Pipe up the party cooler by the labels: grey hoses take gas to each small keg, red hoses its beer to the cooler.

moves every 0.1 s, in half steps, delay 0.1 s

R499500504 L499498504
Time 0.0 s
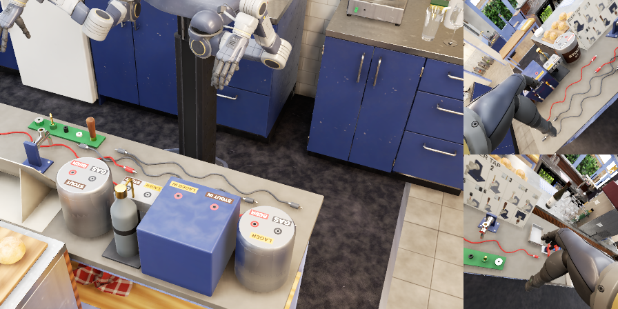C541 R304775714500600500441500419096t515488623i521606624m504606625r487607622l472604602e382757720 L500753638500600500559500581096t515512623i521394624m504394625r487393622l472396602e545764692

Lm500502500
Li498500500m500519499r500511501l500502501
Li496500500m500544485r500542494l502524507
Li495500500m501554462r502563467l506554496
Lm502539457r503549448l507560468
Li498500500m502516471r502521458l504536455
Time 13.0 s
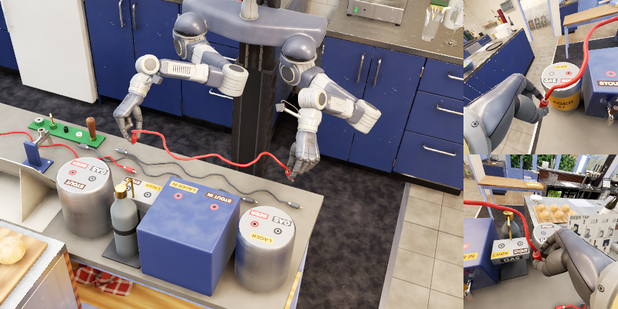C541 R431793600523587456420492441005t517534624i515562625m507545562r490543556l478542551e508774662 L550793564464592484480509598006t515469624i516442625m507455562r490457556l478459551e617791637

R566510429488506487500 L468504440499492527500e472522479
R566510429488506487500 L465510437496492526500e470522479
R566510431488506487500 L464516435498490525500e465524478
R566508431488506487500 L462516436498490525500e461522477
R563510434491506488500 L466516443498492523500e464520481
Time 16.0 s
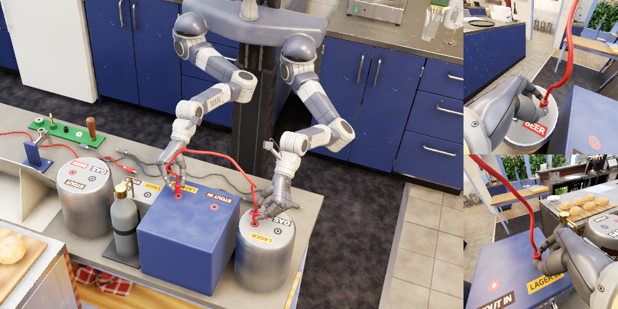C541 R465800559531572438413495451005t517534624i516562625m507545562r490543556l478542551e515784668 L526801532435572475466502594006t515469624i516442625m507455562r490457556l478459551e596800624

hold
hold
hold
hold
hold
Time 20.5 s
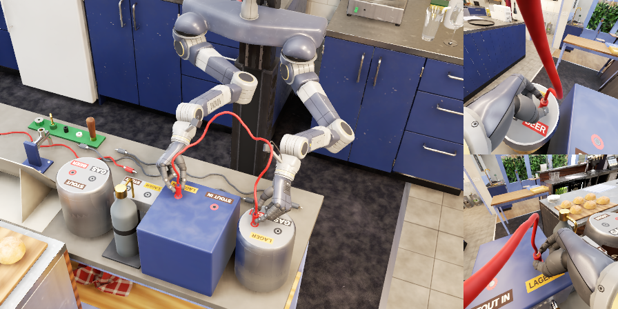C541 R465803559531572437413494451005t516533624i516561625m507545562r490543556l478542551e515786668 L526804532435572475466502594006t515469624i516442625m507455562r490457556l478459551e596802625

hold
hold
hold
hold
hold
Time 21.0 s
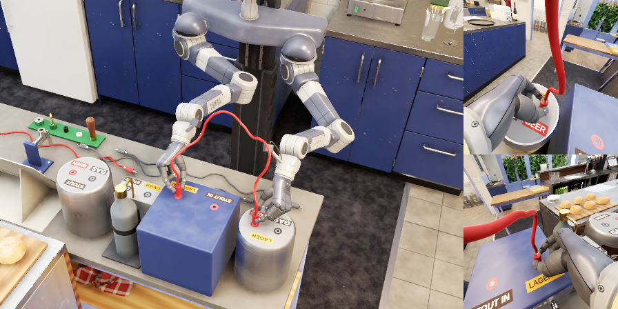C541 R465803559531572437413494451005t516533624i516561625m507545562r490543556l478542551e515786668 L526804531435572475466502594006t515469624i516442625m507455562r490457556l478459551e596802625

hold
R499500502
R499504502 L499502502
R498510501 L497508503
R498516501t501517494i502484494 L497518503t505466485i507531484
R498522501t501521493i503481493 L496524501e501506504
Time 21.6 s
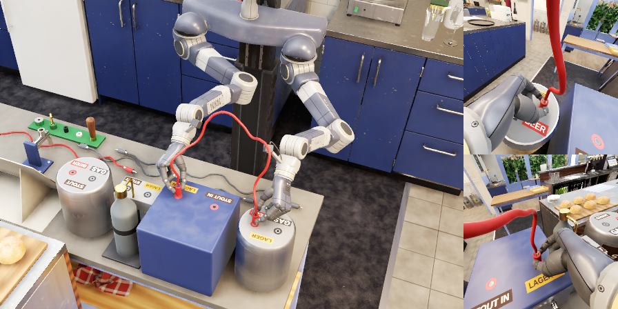C541 R465804559531571437413494451005t517533624i516561625m507545562r490543556l478542551e515787668 L525805532435571474466503594005t516469624i516442625m507455562r490457556l478459551e596803625

R500520500t501524491i504478491 L498522501
Rt501527489i505475489
R500502500t500530487i503472487 L496504501
R499496498t501532485i505469484 L496498501
R500496500i506469485 L496496501
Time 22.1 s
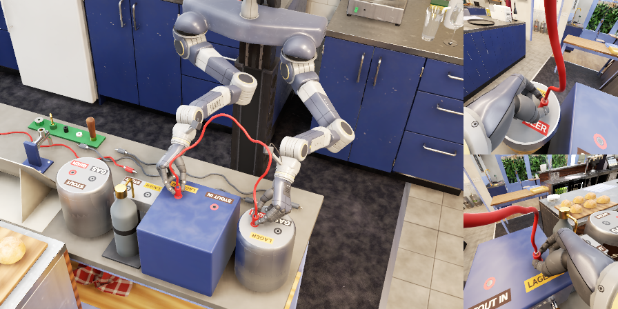C541 R465805559531571437413494451004t518534624i516561625m507545562r490543556l478542551e515787668 L526806531435571475466502594005t516469624i516442625m507455562r490457556l478459551e596803625

R499496502
hold
hold
hold
hold
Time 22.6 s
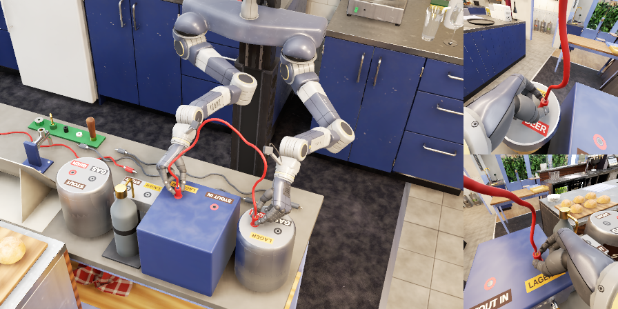C541 R465805558531572438413495451004t518534624i516561625m507545562r490543556l478542551e515787668 L526806531435572475466502594005t516469624i516442626m507455562r490457556l478459551e596802625

hold
Lt503466485
hold
hold
Rt501531486
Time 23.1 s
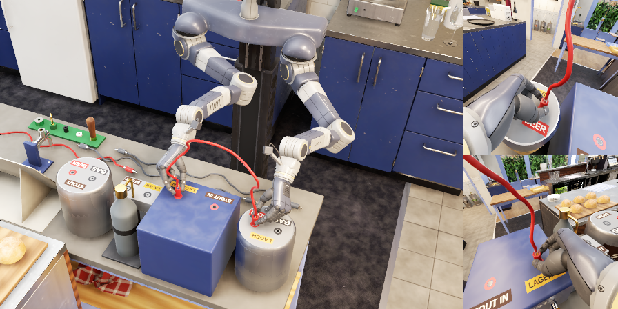C541 R465805558531572438413495451004t518534624i516561625m507545562r490543556l478542551e515787668 L525806531435572475466502594005t516469624i516442626m507455562r490457556l478459551e596802625

hold
hold
hold
hold
hold
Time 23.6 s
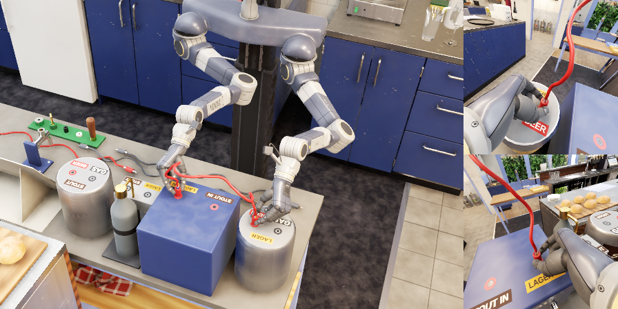C541 R465805558531572438413495451004t517534624i516561625m507545562r490543556l478542551e515787668 L525806531435572475466502594005t516469624i516442626m507455562r490457556l478459551e596802625

hold
hold
hold
hold
Rt500530486i506470485 Lt502468486i506531485
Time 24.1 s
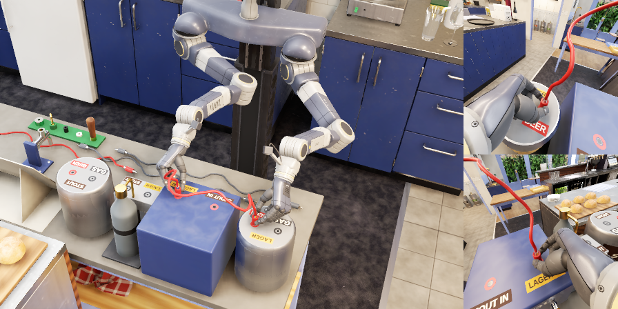C541 R465805558531572438413495451004t517534624i516561625m507545562r490543556l478542551e515787668 L525806531435572475466502594005t516469624i516442626m507455562r490457556l478459551e596802625

R499496502t500515495i503485495 Lt501484495i503515494
R499494502t501500500i501500500 L499496504t500501500i500500499
R499490502t501498500i500501500 L499492504t500502500i499499500
R499486502499500498500t500498500i499502500 L499488502t500503500i499498500
R499482504501500496500t500497500i499503500 L497482505502500499500t501503500i500497500
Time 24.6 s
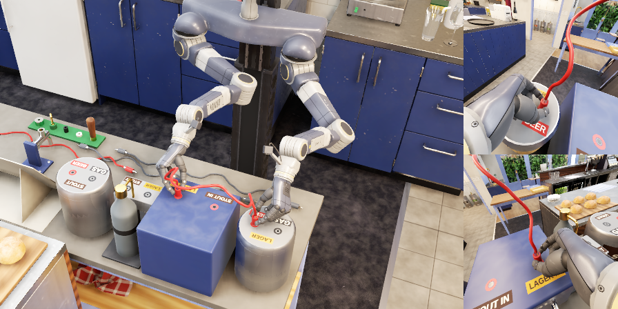C541 R465803558531571437413495451008t517531624i515564625m507545562r490543556l478542551e515786668 L525804531435572475466502594010t515472624i515439626m507455562r490457556l478459551e596802625

R499478502503500495500t500494500i500505500m500499503r500498502l500499502 L498478507t500506500i499492500m500501503r500502502l500501502
R498478501505498495500t499495500m500499504r500499504l500499503 L499478504502502501500t500503500i500492499m500501504r500501504l500501503
R498480501505498495500i500501500m500498507r500497505l501497504 L499480502t499500500i500496499m500501508r500503504l501503504
R499488502t499499500m500499507r500499506l501499505 L499488502r500501506l501501505
Rt499500500m500500503r500500504 Li500501500r500500504
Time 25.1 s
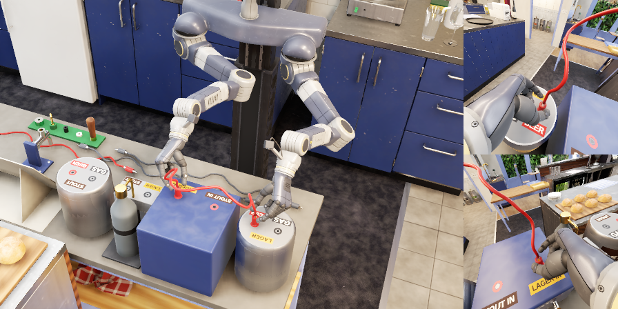C541 R465798558535572440413500450014t516526624i515568625m507543568r490540560l479539555e513782666 L525800532434572477467500594016t515475624i515431625m507456569r490460560l479461555e596799623

Rm500500502r500501503l500500503 Lm500500502r500500504l500499503
Rt499500500m500500502r500500502 Lm500500502r500500502l500500502
Rr500500502l500500502 Lm499500502r500500502
Rt500504500i500496500m499501503r500499502 Lt500496500i500503500m499500503
R498502501t500505500i500495500 L501500502500498500500t500495500i500504500r500500501
R498504499498502499500t500505500i500495500 L501502502t500495500m500500501
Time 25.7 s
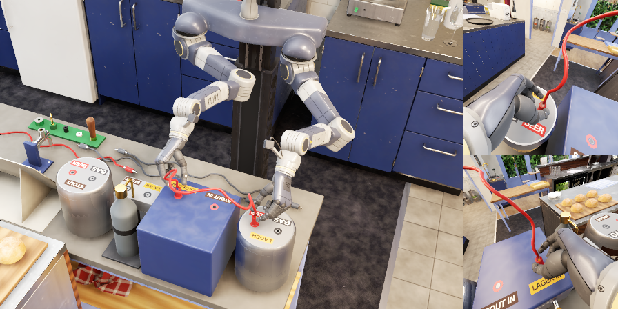C541 R465798558535572440413500450010t515529624i515565626m506543574r490540566l478539560e513781666 L525800532435572476466500594011t515471624i515434625m506457574r490459566l478461559e596799623

Rt499504500i500495500 Lt500495500i500504500
R499500502500500500500t499504500i500495500 Lt500496500i500504500
Rt500504500i501494500 Lt500496500i500504500
Rt501505500i501494500 Lt500496500i500504500
Rt500505500 Lt499495500i500504500
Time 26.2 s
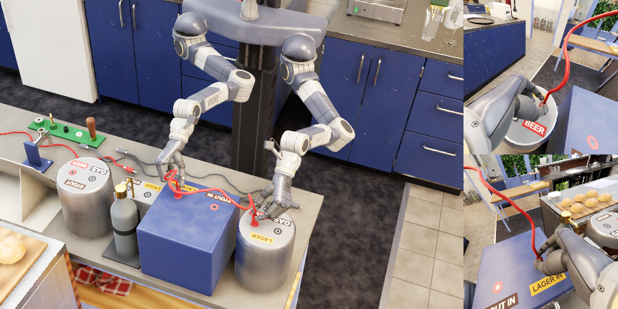C541 R465799557535572439413500451001t515535625i516558626m506543574r490540566l478539560e513782666 L525800532435572476466500594002t515465625i516440625m506457574r490460566l478461559e596799623

Rt500501499 Lt500495500i501504500
Rt501510497i502488496m500500498r500500498l501500499 Lt500499500i500501500
Rt502518493i503480492m501500497r500500497l501500497 Lt501491497i502508497m500500499r500500499
Rt502523491i504476489m501500497r500500497 Lt501484493i502516493m500500497r500500497l501500497
Rm500500497r500500497l500500497 Lt502477490i504522491
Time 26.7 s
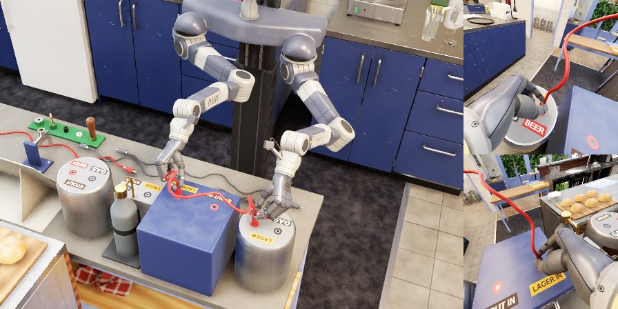C541 R465799557535572439413500451000t515536624i516556626m507544572r490540564l479539557e513782666 L525800532435572476466500594000t515463624i516442625m506457573r490460565l479461558e596799623

Rm500500497r500500497 Lm500500497r500500497
Ri504477490m500500497r500500497l501500498 Lt501484495i502514495m500500497r500500497l501499498
R499500504m500500497r500500497l501501498 L497500505t501490497i502509497m500500497l501499498
R498504509e502496501 L496502507m500500497r500500497l500500498
R498526507m500500497r500501497l500500498 L498526507m500500497l500500498
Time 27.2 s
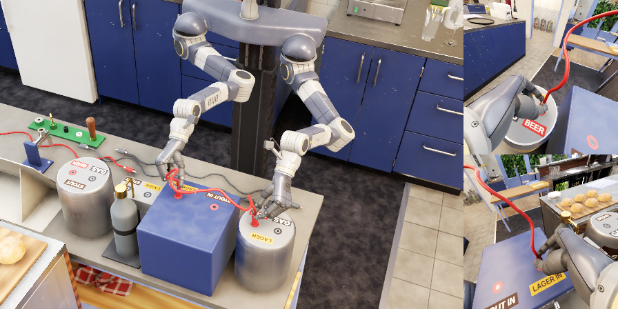C541 R465799558535572439413500451000t515536624i516555626m506544567r491540560l479540554e513782666 L525800532435572476466500594000t516463625i516442625m506456569r490460561l479460555e596799623

R500558500 L500558500t501487496i502512496m500500497r500499497l500500498e501528510
R501568498m500500497l500501498 L499568498t499485495i501514495m500500497l500499498
R502556493 L497562497t498483494i501516494m500500497
Rt499522492m500501498r499501499l500501499 L490554492m500499498r499499499l500499499
R499552488 L489554489t497489496i501512496
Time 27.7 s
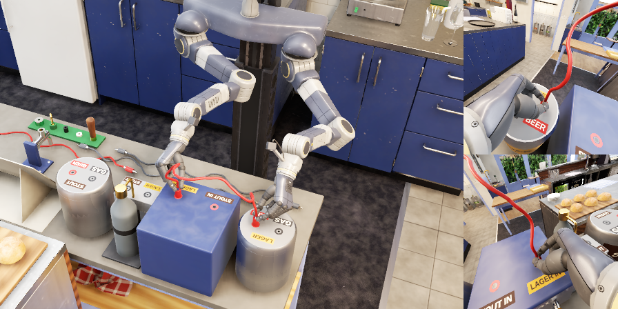C541 R465802559534569436413497451000t519537624i517556626m506544564r491541557l479541552e513785666 L527803533433569473466504594000t519462624i516442625m506456564r490459557l479459552e597803625

R501552487 Lt497493498i501508498m500500502r500499501l500500501
R503552487r500502499 L483554490m500501504r500500503l500501503
R503532489 L482534494m500501504
R501500496 L483502498
R499488498 L484490500m500500502r500501502l501500501
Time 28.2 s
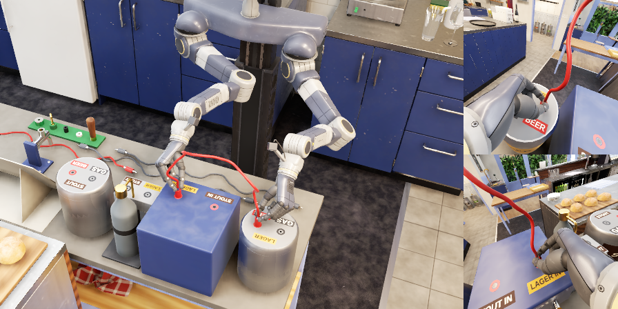C541 R465801559534571438413499451000t519537624i516556626m506545563r490543556l479541551e513784666 L528802532434571475465501594000t517462625i516441626m506457568r490458560l478460554e596801625

R500490500 L485490504
Lt501490497i501510497
Lt502489496i501512496m500500499r500500499
Lt502489496i502512496r500499498l500500499
L501498504m500500497l500499498
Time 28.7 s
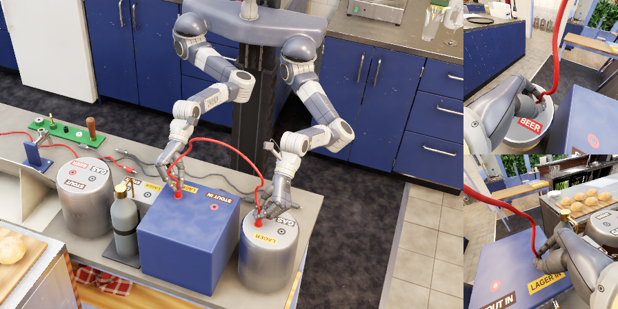C541 R465801558535572440413500451000t517537625i516556626m506545563r490543556l479541551e513783666 L525802532435572477466500594000t515457623i517447624m506456568r490459560l479460555e596800624

Lt501495499i501505498m500500497r500499497
Rl500501500 Lt500507502i499495501m500500499r500501500
R499494504t500517493i503481492m500500501r500500501l500500501 Lt500518502i497485501m500500507r500501506l500502505
R501492502t499500498i501499498m500500504r500499502l501499503 L499496502t500527501i497474501m500500507r500501506
R495488512t498482500i499518499m500500506r500498506l501498506e499488498 L508492506t500524500i499474500
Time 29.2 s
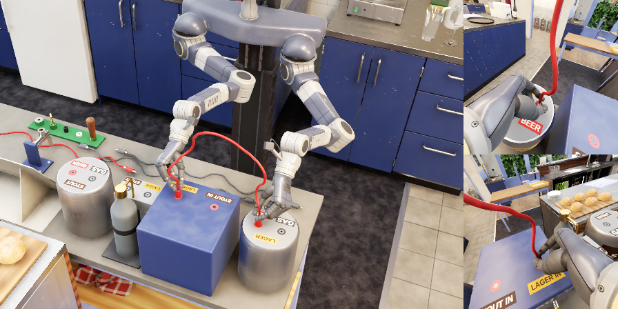C541 R465800558534572440413500451000t516536624i516557626m506545564r490542557l478541552e513783666 L526801532435572476466500594013t515473625i515432625m506457572r490460564l478461557e596800624

R485486531t499477500i499523499m500499506r500498508l500499504 L524488512i500486500m500500502r500500502l501500502e518492506
R480488551502498501500t499479501i499522500r500499507 L540486525499502496500t500506500i501497500m500500502
R480486565508496506500t500490500i500510500m500500505l500500502 L547484535499504490500t500501500
R488484578514494513500i500502500m500500504 L541484545500508484500r500500501
R496486588518490522500e530496529 L528484557499512473500
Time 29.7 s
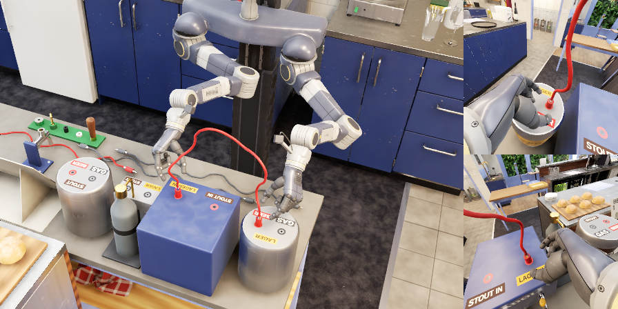C541 R461796572532576444414498448034t515513624i515581625m507544573r490541566l478540558e518780670 L536798539439576478469503595034t515487624i515419626m506457574r490460566l479461559e604799628

R502486593521488525500l500500501e531492531 L519486563498512468500
R502486595524488527500e529496532 L517488564498512468500
R498492594526488526500e527504530 L516488562500514467500
R491500591526488526500e521506525 L516488562500514467500e523468510
R478508589526488526500e518510520 L516490562500512467500e524468512
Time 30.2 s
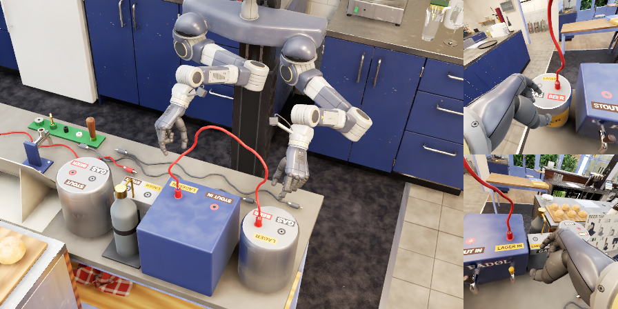C541 R460794598516592465422489438034t515513624i515580625m507544574r490541566l478540559e526780679 L542796556463591482483512598034t515487624i515419626m506456574r490460566l479461559e612792632

R467514587526488526500l501499501 L516492562500512467500e522466511
R456524584524488527500 L516500562500514467500e520474513
R447532580524488527500 L518506559498514468500e521478515
R439538576523490525500 L519516557498512468500e521482517
R435540573521490523500 L519524555500512467500e521490517
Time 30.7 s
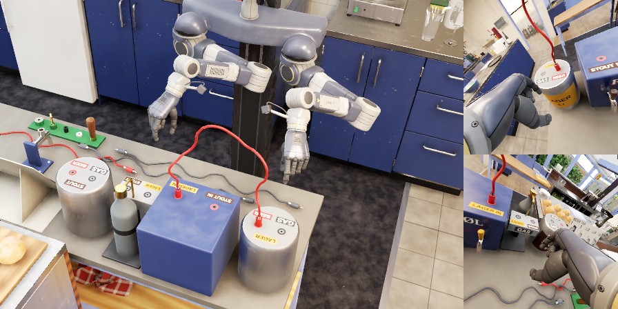C541 R446802621494599487433486427034t515513624i515580625m507544574r490541566l479539560e527785682 L549797572492598483499517599034t515487624i515419626m506456574r490460566l479461559e618785636

R434540569521490523500 L521534555500512467500e520490520
R434542569523490523500 L521542555500512467500
R434542571521490523500 L522548552498514468500
R434542571521490523500 L522556550498514468500
R434542571521490523500e476544488 L524560550500512467500
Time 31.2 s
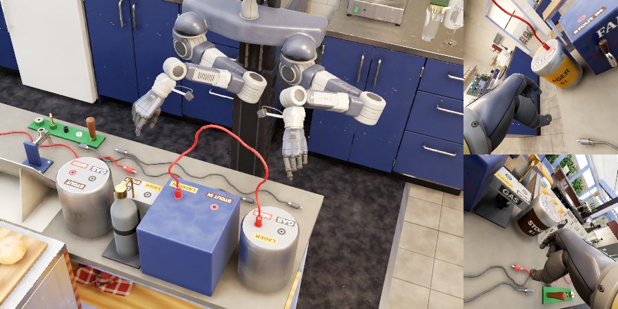C541 R427813641472596505444488418034t515513624i515580625m507544574r490541566l479539560e522796678 L556810586521596481517516597033t515487624i515419626m506456574r490460566l479461559e624784642

R434544571521490523500e473548491 L523562548500512467500e513498517
R436546569521488523500e468560496 L521564546498512469500e511496511
R436550569521488525500e466570505 L518566543498512469500
R442562563521490525500 L514572538500512467500
R452576552521490525500 L510578528500512467500
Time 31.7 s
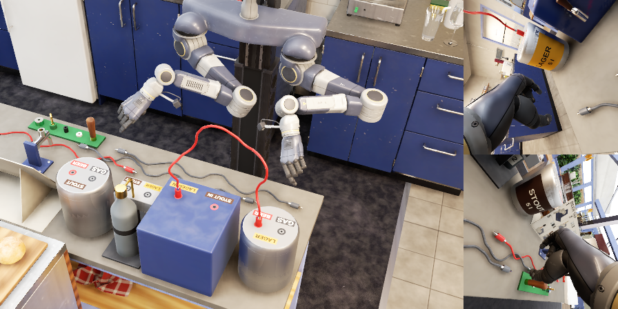C541 R409827659449584519455493411034t515513624i515580625m507544574r490541566l479539560e514813679 L563828598547585476532509594033t515487624i515419626m506456574r490460566l479461559e625785645

R467586538521490523500e495584582 L505582519498512468500
R483592521518490520500e512556592 L501584512498512469500
R496582507512492515500e519532578 L498572507500510475500
R501560502509496510500e516514552 L497554503500506484500
R502536501505498505500 L497530503499504490500
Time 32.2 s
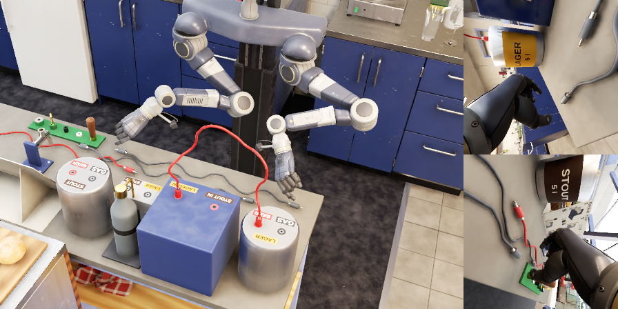C541 R403847665435571526463499407034t515513624i515580625m507544574r490541566l479539560e515827698 L564847600563572470542501591033t515487624i515419626m506456574r490460566l479461559e619789638

L499510502
R501504502
hold
hold
hold
hold
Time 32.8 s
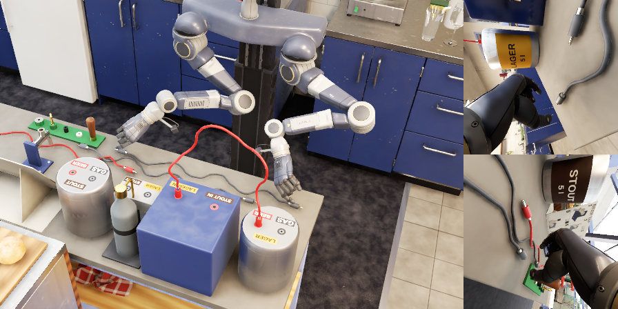C541 R404851665434570526463500407034t515513624i515580625m507544574r490541566l479539560e516828701 L564850600565570469543500590033t515487624i515419626m506456574r490460566l479461559e617791636

R498500501
hold
hold
R499502502t500501500i500499500 L499502502i500501500
R499516504t500505500i500495500 L499516502t500495500i500505500
R499532504501498502500 L500532500
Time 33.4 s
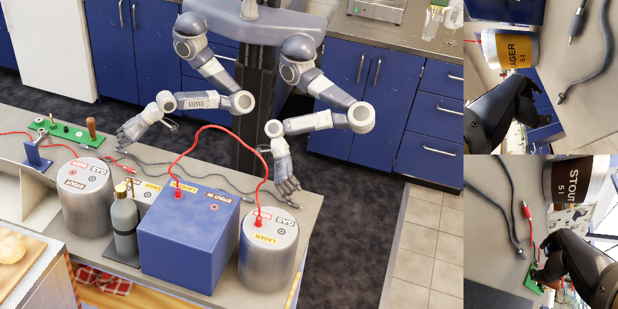C541 R404851664434570526463500407033t515513624i515580625m507544574r490541566l479539560e516828701 L564850600565570469543500590033t515486624i515420626m506456574r490460566l479461559e617791636

R499538502t500505500i500495500 L500540500499502498500i500505500
R497538503500498500500t500504500i500495500 L499540502t500496500i500505500e493514496
R499532504t500504500i500495500 L499532502498502501500t500496500i500505500
R499524504t500504500i500495500 L499524502t500496500i500505500
R501514502t500504500i500495500 L499514502t500496500i500505500
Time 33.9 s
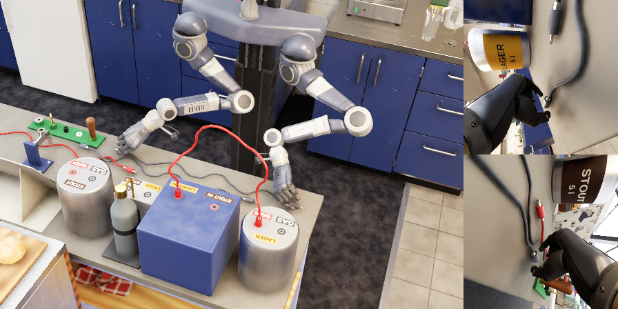C541 R403861665433569525464500407022t515520624i515571625m507544574r490541566l479539560e516830706 L564861600565569468544500590022t515479625i515428626m506456574r490460566l479461559e615795636

R499506502t500504500i500495500 L498506501t500496500i500505500
Rt500505500i500495500 L499502502t500495500i500506500
Rt500505500i500495500 Lt500495500i500506500
Rt500505500i500495500 Lt500495500i500506500
Rt500505500i501495500 Lt500495500i500506500
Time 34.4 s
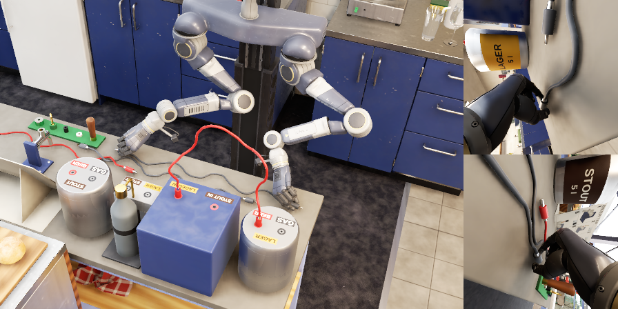C541 R403862665433569526464500407012t515527625i515564625m507544574r490541566l479539560e516830706 L564862600565569468544500590011t515473625i516437626m506456574r490460566l479461559e615796636

Rt500505500i501495500 Lt500495500i501506500
Rt500505500i500499500 Lt500495498i501507498
Rt501511497i502488496m500500499r500500499l500500499 Lt501482494i503518493m500500497r500500498l500500498
Rt502523491i504476490m500500497r500500497l500500497 Lt503471488i505528486r500500497
Rt504532485i506467483 Lt504467485i506531483m500500497r500500497l501500497
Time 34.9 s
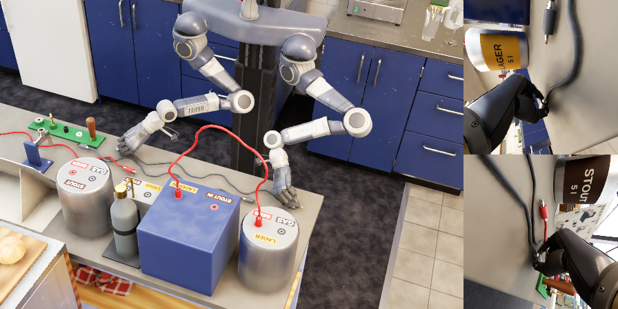C541 R403862665433569526464500407005t515532625i516560626m507544573r490540565l479539559e516830706 L564862600565569468544500590006t515470624i516442625m507456573r490460565l479461558e615796636

Rm500500497r500500497l501500497 Lt504466485m500500497r500500497
Rt504532486i506467483m500500497r500500497 Li506531484m500500497r500500497l501500497
Rt504531486m500500497r500500497l501501498 Lm500500497r500500497
R498498501m500500497r500500497l500500498 L499496502m500500497r500500497l500500498
R497480497 L498480501m500500497r500500497l500500498
